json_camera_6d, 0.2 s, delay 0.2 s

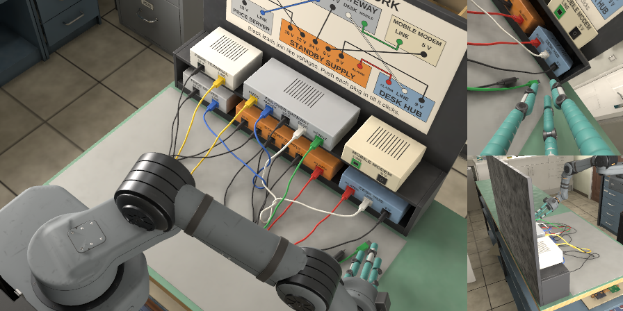R 313 231 1362, 39 -46 80, 18 -81 -56, 31. Base. Camera 1257, 4 -60 -80
{"arm": {"position": [0.313, 0.231, 1.362], "rotation": [-0.903, -0.360, 0.235, 0.178, -0.811, -0.558], "gripper": 0.031}, "base": [0.000, 0.000, 0.000]}

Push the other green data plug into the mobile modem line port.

{"arm": {"position": [0.313, 0.225, 1.366], "rotation": [-0.870, -0.410, 0.273, 0.200, -0.801, -0.564], "gripper": 0.031}, "base": [0.000, 0.000, 0.000]}
